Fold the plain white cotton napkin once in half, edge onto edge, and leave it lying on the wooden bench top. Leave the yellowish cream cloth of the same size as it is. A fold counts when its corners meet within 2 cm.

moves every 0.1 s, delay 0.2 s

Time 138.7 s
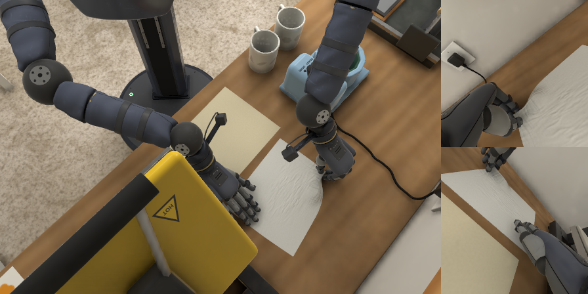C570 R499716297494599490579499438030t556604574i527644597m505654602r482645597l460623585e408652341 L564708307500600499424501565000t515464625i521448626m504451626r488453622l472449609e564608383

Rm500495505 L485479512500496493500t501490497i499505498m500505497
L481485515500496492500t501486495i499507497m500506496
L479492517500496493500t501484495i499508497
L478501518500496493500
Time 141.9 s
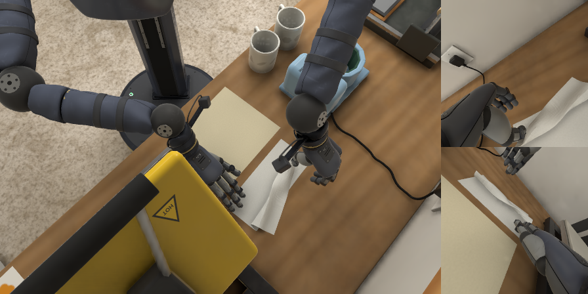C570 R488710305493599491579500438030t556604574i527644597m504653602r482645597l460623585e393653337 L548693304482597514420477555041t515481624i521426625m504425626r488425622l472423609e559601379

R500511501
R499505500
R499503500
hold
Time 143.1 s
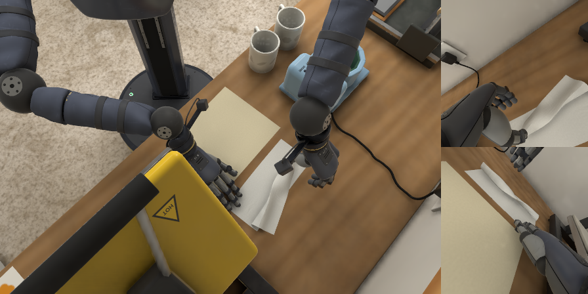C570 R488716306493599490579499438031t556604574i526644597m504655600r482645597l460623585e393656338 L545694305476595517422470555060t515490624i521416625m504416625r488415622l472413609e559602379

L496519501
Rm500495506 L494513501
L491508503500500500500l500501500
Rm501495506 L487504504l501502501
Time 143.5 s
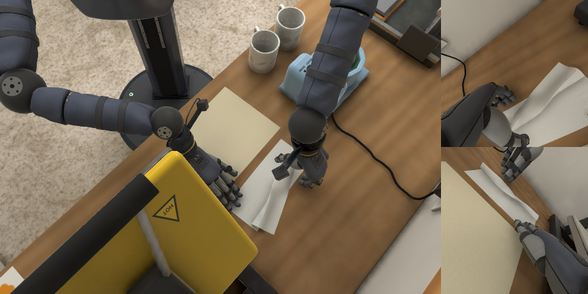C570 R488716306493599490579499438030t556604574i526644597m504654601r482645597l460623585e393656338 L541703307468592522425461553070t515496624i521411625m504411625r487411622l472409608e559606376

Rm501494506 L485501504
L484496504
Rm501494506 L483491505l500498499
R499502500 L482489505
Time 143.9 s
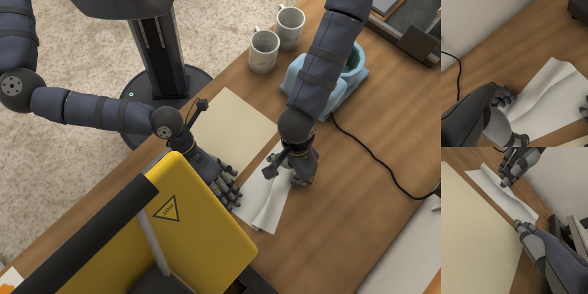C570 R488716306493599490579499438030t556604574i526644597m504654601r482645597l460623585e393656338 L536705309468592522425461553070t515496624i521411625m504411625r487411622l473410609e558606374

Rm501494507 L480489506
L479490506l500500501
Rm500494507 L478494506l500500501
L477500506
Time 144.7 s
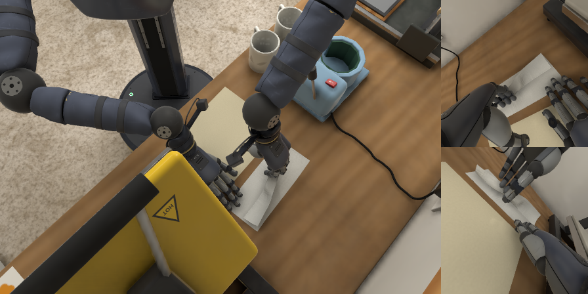C570 R488716306494599490579499438030t556604574i526644597m504654602r482645597l460623585e393656338 L518701314469592522424461553070t515496624i521411625m504411625r487411622l473409608e553600371

L503471498497500496500
Rm500494506 L519467493496500495500
L530474490496500495500
L537484486497500495500
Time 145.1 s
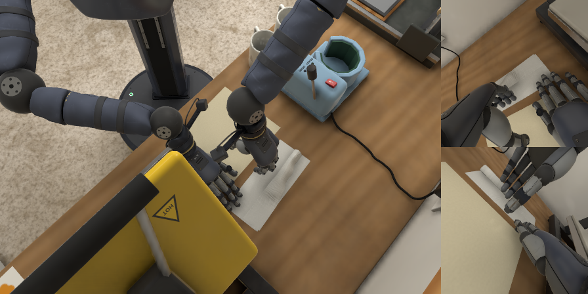C570 R488716306494599490579498439030t556604574i526644597m505654602r482645597l460623585e393656338 L514696314471594520423465554070t515496624i521411625m504411625r487411622l473408608e551597371

L539492485497500495500
L527497489498500496500
L511499496
hold
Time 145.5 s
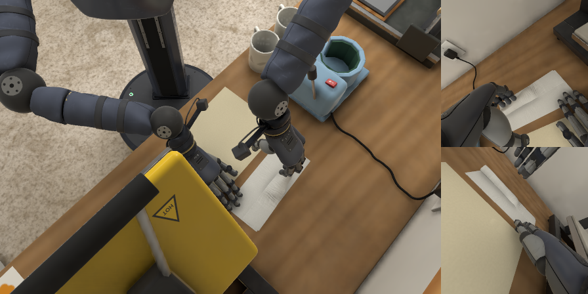C570 R488716306494599490579498439030t556604574i526644597m504653602r482645597l460623585e393656338 L529688309478596515421473555070t515496624i521411625m504411625r487411622l473408608e555595377

hold
L510506497502497504500
L520511496504495508500
L523516496505494509500
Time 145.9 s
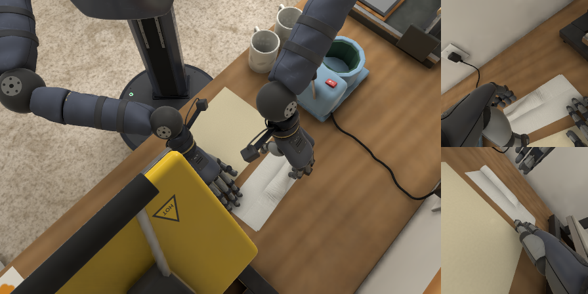C570 R488716306494599490579498439030t556604574i526644597m504653602r482645597l460623585e393656338 L532688309480597515421475556070t515496624i521411625m504411625r487410622l473408608e555595378

L519519496506493509500
L513523496506493509500
Rm501496505 L508524497505494509500
L503522500503496506500
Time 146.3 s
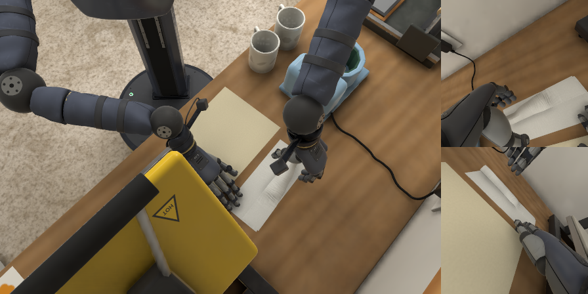C570 R488716306494599489579498438029t556604574i526644597m504653603r482645597l460623585e392656338 L540694307466592519420461546070t515496624i521411625m504411625r487410622l473408608e558602378

L498517502
L494511503
L493507503
Rm501495505 L492504504
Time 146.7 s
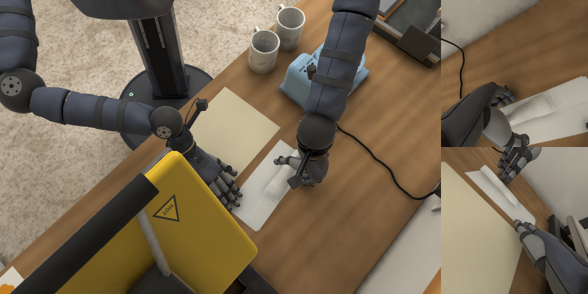C570 R488716306494599489579498438030t556604574i526644597m504653602r482645597l460623585e392656338 L541703307457588521422452539070t515496624i521411625m504411625r487410622l473408608e559607375

L491502505
Rm501495505 L490501506
L491500506
Rm501495505 L493497504
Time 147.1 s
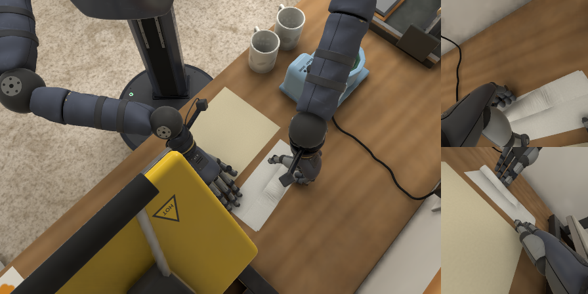C570 R488716306494599490579498438030t556604574i526644597m504653602r482645597l460623585e393656338 L537705309457588521421452539070t515496624i521411625m504411625r487410622l473408608e558607375

L495494502m499500500
L496491502
L495490503
L494491503
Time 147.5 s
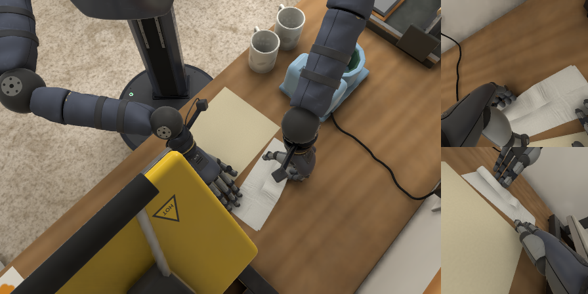C570 R488716306494599490579499438030t556604574i526644597m504653602r482645597l460623585e393656338 L534704311457588521421452539070t515496624i521411625m504411625r487410622l473408608e558606375

L494493504m501500500
L496496502
Rm501495506
hold
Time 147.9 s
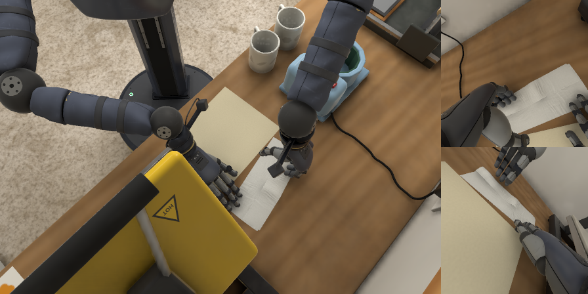C570 R488716306494599490579499438030t556604574i526644597m504654601r482645597l460623585e393656338 L532700312457588521421452539070t515496624i521411625m504411625r487410622l473408608e559604377

hold
L508491501498502495500t500494500i500506500m500505500r500504500l500505501
L517483502495504490500
L525485503493505489500m500505500r500504500l500504500
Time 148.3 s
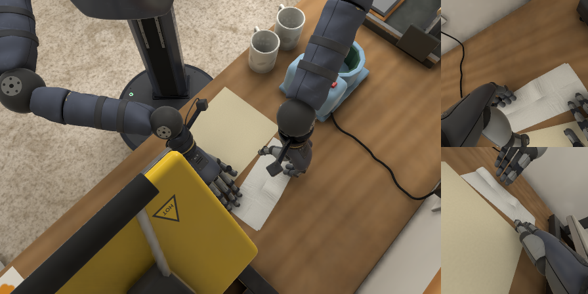C570 R488716306494599490579499438030t556604574i526644597m504654602r482645597l460623585e393656338 L532699312458588521421453540070t515495624i521411625m504411625r487411622l473409608e559603377

L529492504493505489500t500495500i500502500m500501500r500503500
L530497504493505489500t500499500i500500501m500501500
L530499503493505488500i500500501
L530501503493505488500i500499500
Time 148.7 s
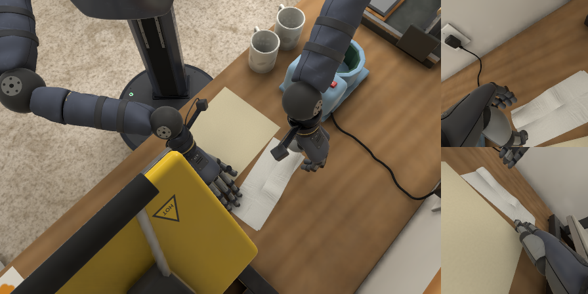C570 R488716306494599490579499438030t556604574i526644597m504654602r482645597l460623585e393656338 L544694314475596514418471549057t515489624i521417625m504416625r488416622l473414609e561600384

Rm501494506 L528502503494505489500t500501500i500500499e511510517
L518502502496503494500e507507511
Le502502504
hold
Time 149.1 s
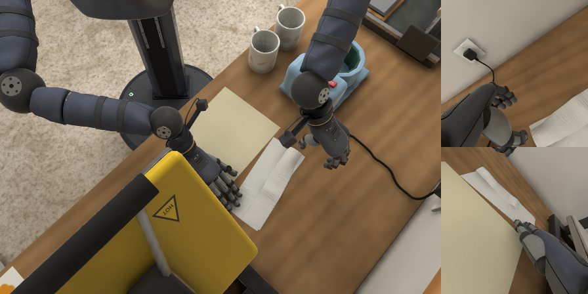C570 R488716306494599490579498438030t556604574i526644597m504654602r482645597l460623585e393656338 L556694315491599506419489557058t515489624i521417625m504416625r488416622l473414609e565602391

hold
hold
hold
Lt505498501i500497500
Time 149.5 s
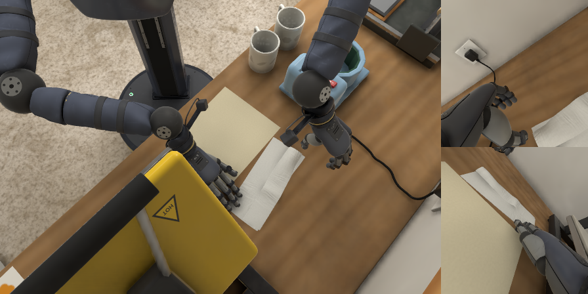C570 R488716306494599490579498438030t556604574i526644597m504653602r482645597l460623585e393656338 L557694315492599506419490557058t515489624i521417625m504416625r488416622l473414609e566603392

Lt529484499i501484498m499490501r500496500
Lt550460487i503460488m499466499r499483500l497492498
Lt549438469i504454481m500446488r497457490l493481492
Lt520430456i504461477m501447478r496451481l490472484
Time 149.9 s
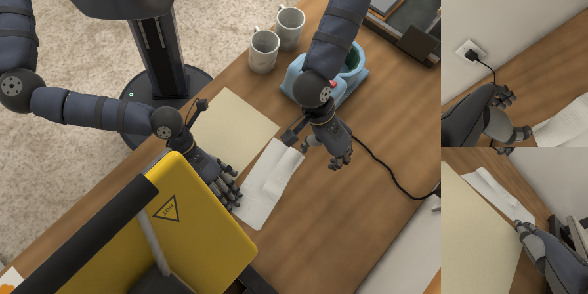C570 R488716306494599490579499438030t556604574i526644597m504653602r482645597l460623585e393656338 L557694315491599506419490557058t534481625i522406624m504410626r487414622l473414609e566603392

Lt490443461i503479484m501466479r496462478l491475482
Lt483469478i502490490m500486489
Lt492490493i499501500m500498498r499493494
Lt498506506i493523519m499523516r500507506l499500500
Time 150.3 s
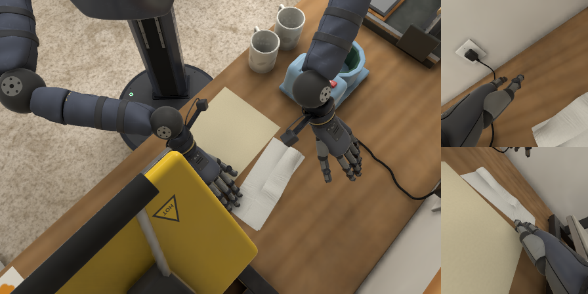C570 R488716306494599490579499438030t556604574i526644597m504653602r482645597l460623585e393656338 L557694315491599506419490557034t565403578i526359600m504350606r483361603l462383592e566603392

Lt494521513i490552527m499570519r502547521l502517511
Lt482535512i493577520m501598486r506590502l510560511
Lt470543501i498564507m503578457r507587463l516577481
Lt471537495i500537498m502535456r504551451l512556460
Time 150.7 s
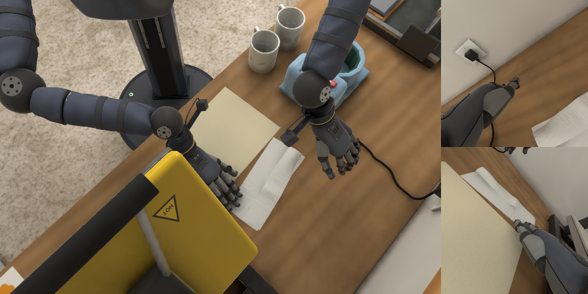C570 R488716306494599490579499438030t556604574i526644597m504653602r482645597l460623585e393656338 L557694315491599506419490557000t555412587i517396624m503399626r484388618l462392597e566603392

Lt480524492m501507479r502514468l509521465
Rm502495506 Lt490510495i500504499m500502493l503502486
Lt495502496m500500495r500500494l501500494
L500500501500496501500t499501498i500502499
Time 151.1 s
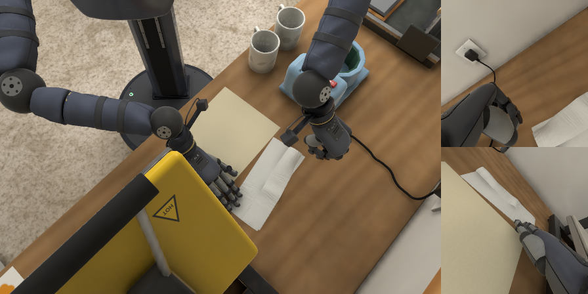C570 R488716306494599490579499438030t556604574i526644597m504653602r482645597l460623585e393656338 L557694315491599506419490557000t524455584i517449625m506456579r490460572l477462564e566603392

L498500505501490504500t499501499r500499496
L497500507502486506500
L496500508502484507500r500500499
Rm501495505 L496501508502484507500
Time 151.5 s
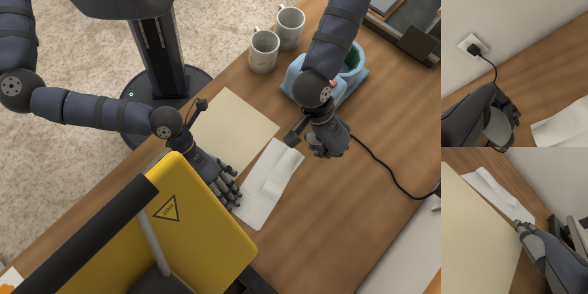C570 R488716306494599490579498438030t556604574i526644597m505653602r482645597l460623585e392656338 L556694317487599505414486549000t521456581i517452624m506456574r490460566l477461560e566603392

L496501508502484507500
L497502508502484507500
L497503508502484507500
L496503508502484507500
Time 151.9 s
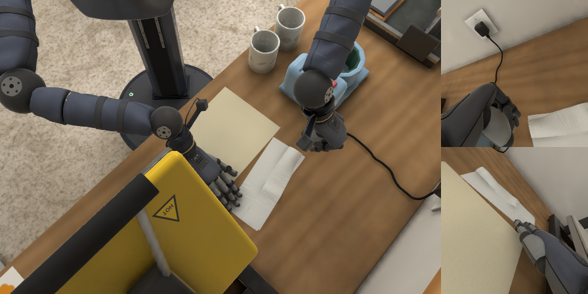C570 R488716306494599490579498438030t556604574i526644597m505653602r482645597l460623585e392656338 L554694320476597503407476527000t521456581i517452624m506456574r490460566l478461560e566603393

L496504508502485507500
L496505507501485507500
Rm501494506 L497506507501484507500
L497506507502484507500
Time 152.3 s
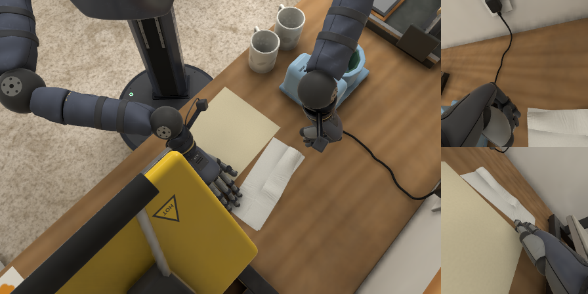C570 R488716306494599490579499438030t556604574i526644597m505654602r482645597l460623585e392656338 L552696323465594498406465504000t521456581i517452624m506456574r490460566l478461560e567605394

L497507506502484507500
L498508505502484507500
L498509504502485507500
L499510504502485507500
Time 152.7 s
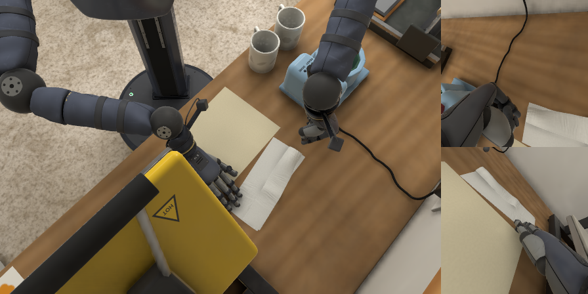C570 R488716306494599490579499438030t556604574i526644597m505653602r482645597l460623585e393656338 L550699326457590491412456481000t521456581i517452624m506456574r490460566l478461560e568607395

L499510503501484507500
L500509502501484507500
L500510502502484507500
L500511501501488506500
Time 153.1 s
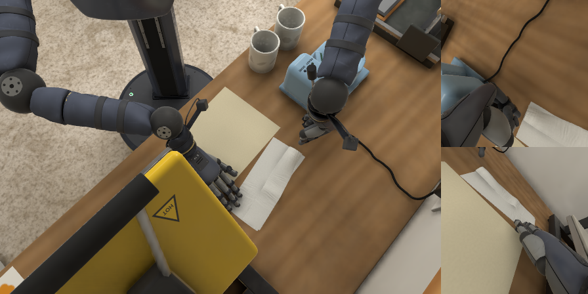C570 R488716306494599490579499438030t556604574i526644597m504653602r482645597l460623585e393656338 L549703327451585481425448460000t521456581i517452624m506456574r490460566l478461560e569610395

L500514500
Rm500495506 L500512500
hold
L500501500
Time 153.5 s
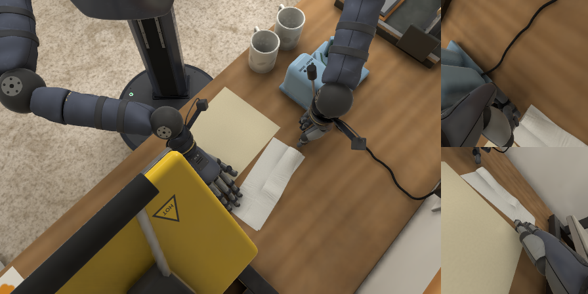C570 R488716306494599490579499438030t556604574i526644597m504653602r482645597l460623585e393656338 L549708327448582475435444450000t521456581i517452624m506456574r490460566l478461560e570613395

hold
hold
L501504499
L502506497
Rm501495505 L499504495
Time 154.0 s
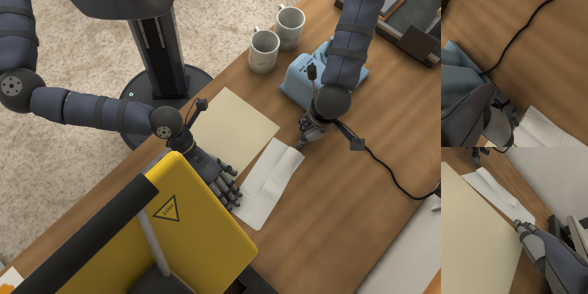C570 R488716306494599490579498438030t556604574i526644597m504653602r482645597l460623585e392656338 L549708327448582475434444450000t521456581i517452624m506456574r490460566l478461560e569613394

L496501494i499497501
L495501494
L495500494
Rm501495506 L495499494
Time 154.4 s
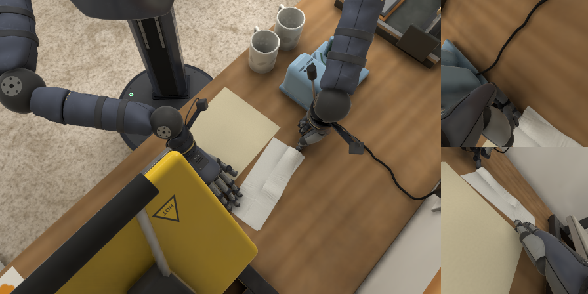C570 R488716306494599490579498438030t556604574i526644597m504653602r482645597l460623585e393656338 L549710326448582476434444450000t521456581i517453624m506456574r490460566l478461560e569613392

L495498495
L494495496i500498501
L493493497
L492492498i501504499
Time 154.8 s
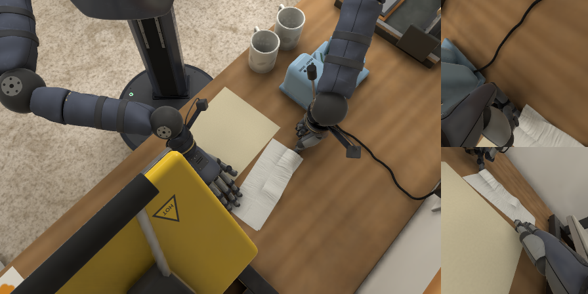C570 R488716306494599490579498438030t556604574i526644597m504654602r482645597l460623585e392656338 L547709324448582475434444450000t521456581i517450625m506456574r490460566l478461560e567612389

L492493499
Rm502494505 L495495499i500503499
hold
hold
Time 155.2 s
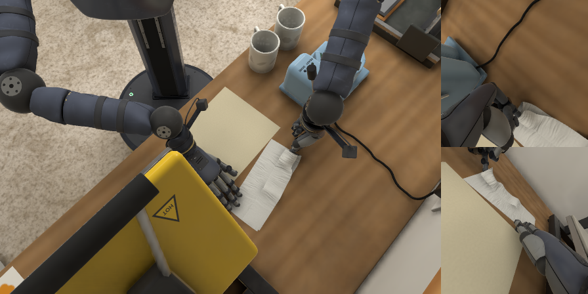C570 R488716306494599490579498438030t556604574i526644597m504653602r482645597l460623585e392656338 L544706323448582475434444450000t521456581i517452625m506456574r490460566l478461560e567610389

Rm501495505
hold
L498497502500502500500
L495495504501505500500
Rm501495506 L491496504501504499500
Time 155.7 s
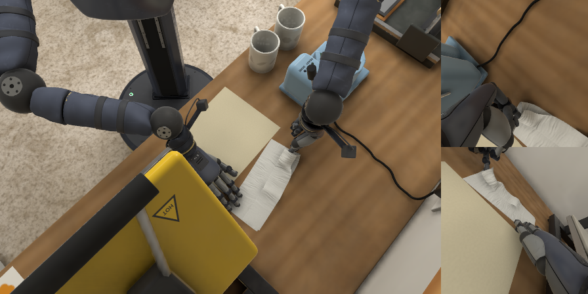C570 R488716306494599490579499438030t556604574i526644597m505653601r482645597l460623585e393656338 L543706323448582475434444450000t521456581i517453624m506456574r490460566l478461560e567610389

L489498504501501498500
L487501504502500497500
Rm501495506 L485503502502501496500
L483505500502501496500
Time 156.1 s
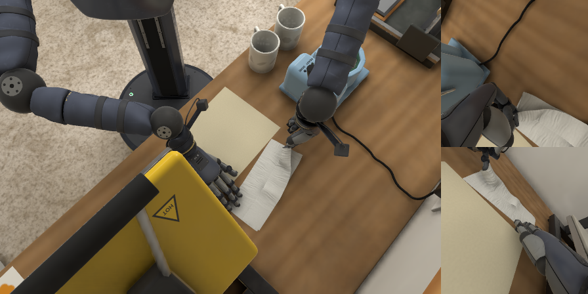C570 R488716306494599490579499438030t556604574i526644597m504653602r482645597l460623585e393656338 L540704325448583479431445452000t521456581i517453624m506456574r490460566l478461560e566609388

L483506498503501495500
L483506495504500495500
L484505494503500495500
Rm501495505 L490503496502500497500
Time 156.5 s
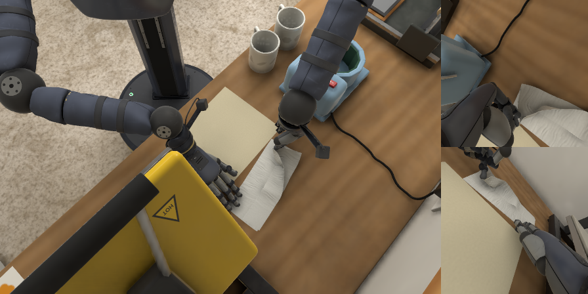C570 R488716306494599490579498438030t556604574i526644597m504653602r482645597l460623585e392656338 L533706325454587482427452451000t521456581i517453624m506456574r490460566l478461560e561605381

hold
L501500500500500500500
Rm500495505
hold
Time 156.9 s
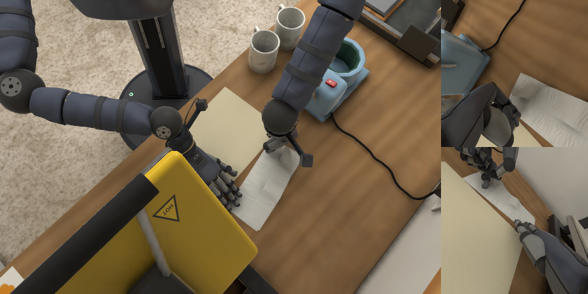C570 R488716306494599490579498438030t556604574i526644597m505653602r482645597l460623585e392656338 L529707323458590485425457450000t521456581i517453624m506456574r490460566l478461560e557604374

hold
R500496500 L500495499500507501500
R500489500 L501489498499515501500
R500483501 L501486497498517501500
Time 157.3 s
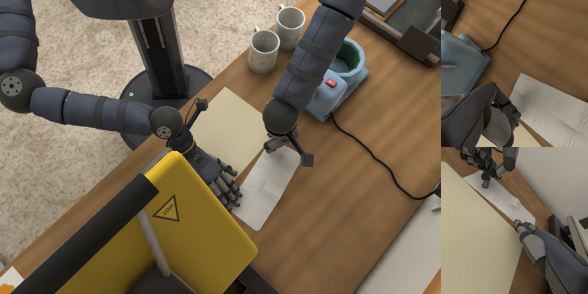C570 R488716306494599490579498438030t556604574i526644597m504653602r482645597l460623585e393656338 L529707323458590485425457450000t521456581i517453624m506456574r490460566l478461560e557604374

R500481500m500502498 L500487497498517502500
R500487500m500504496 L499487496499517502500
R501493502m500504496 L499488494499517501500
R510498513 L499489492498517501500
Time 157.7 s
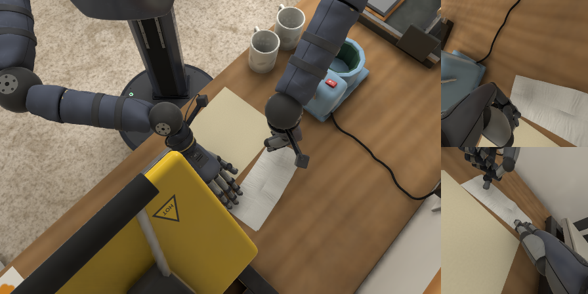C570 R488710306493599491579500438028t556604574i526644597m505649606r482645597l460623585e392652336 L529702323454588494417454469000t521456581i517453624m506456574r490460566l478461560e558602378

R519501524 L499489491498517502500
R524502531 L499490490498516502500
R525502532 L498492489499516502500
R524502531 L497494488499517502500
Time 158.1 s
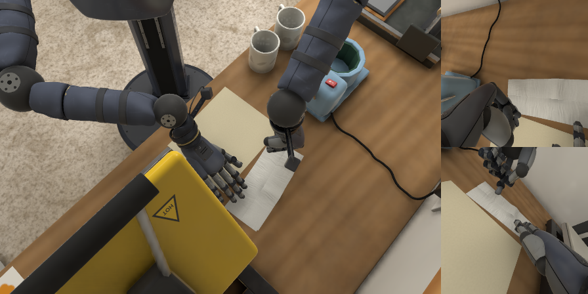C570 R492709311493599491579500438030t556604574i526644597m505653602r482645597l460623585e396652337 L529697320451587504413452493000t521456581i517453624m506456574r490460566l478461560e559601379

R522504528e521508509 L497494487498517501500
R513510517e513518510 L498495487498516501500
R505515506e504522509 L497496487498516502500
R500516500e500517506 L497498486499517502500
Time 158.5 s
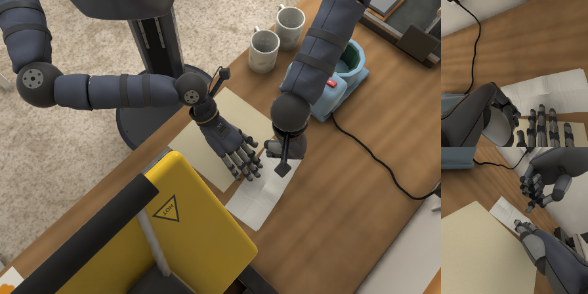C570 R502710324492599491579500438030t556604574i526644597m505653602r482645597l460623585e405654340 L528694315452586515415450516000t521456581i517453624m506456574r490460566l478461560e558601378

R499513500 L497498485499517501500
R499508500 L497499486498517501500
L497499487498515502500
L499500492499509501500
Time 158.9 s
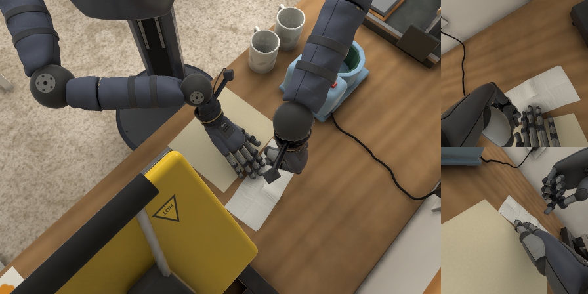C570 R503716326493599491579500438030t556604574i526644597m505654601r482645597l460623585e406661343 L527693309455586525423448537000t521456581i517453624m506456574r490460566l478461560e557603375

hold
Rm500497504
L500500501500500500500
Rm500496504
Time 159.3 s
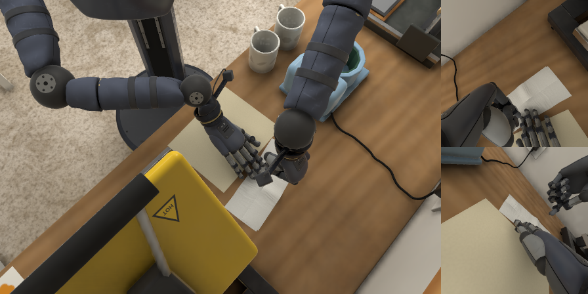C570 R503716326493599490579499438031t556604574i526644597m504655600r482645597l460623585e406661343 L527693306458585530430448549000t521456581i517453624m506456574r490460566l478461560e556604373

Rm500496504 Li500499500
Rm500496505 Lt500500507i499491503m500501504r500500501
Rm500495505 Lt498508529i498477505m499496522r500502513l501502505
Rm501495506 Lt495532543i500454503m498474543r499490539l501499526
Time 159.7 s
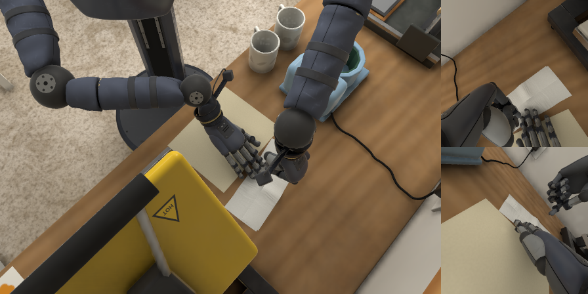C570 R503716326493599490579499438031t556604574i526644597m504655600r482645597l460623585e406661343 L527693306458585530430448549000t521456581i517453624m506456574r490460566l478461560e556604373

Lt495550534i502454499m499448544r497454553l497475546
Lt497544514i504469497m499449526r498436539l492440537
Rm501495506 Lt499527499i502488497r499446515l493443517
Lt499512498i503492498m500484500r500478501l499465498
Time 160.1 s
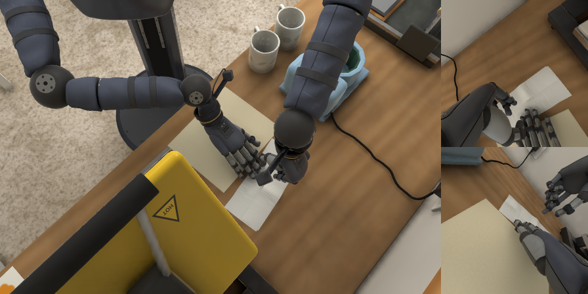C570 R503716326494599490579499438030t556604574i526644597m504654601r482645597l460623585e406661343 L527693306458585530430448549047t517484624i517412628m504432618r489449607l478460589e556604373

Lm500490500r500491498l501486495
Lm500494500l501492496
Rm501495505 L500503499l500494497
L500513499
